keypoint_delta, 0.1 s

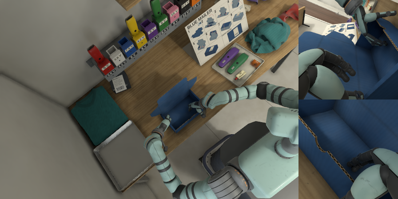R 47 1242 353, 4 94 -33, -78 24 58, 79, tips 13 -9 104, 18 84 105, 5 82 104. L -129 1141 284, -10 88 46, -61 31 -73, 27, tips 12 -19 104, 20 -59 105, 4 -59 105. Base. Camera 1268, -18 92 34, 98 19 0

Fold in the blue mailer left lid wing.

R499509502501496498508499492t500502500i500500500m499501502 L463486501541512484530498501t500503500i498497500m500497500 B500500500
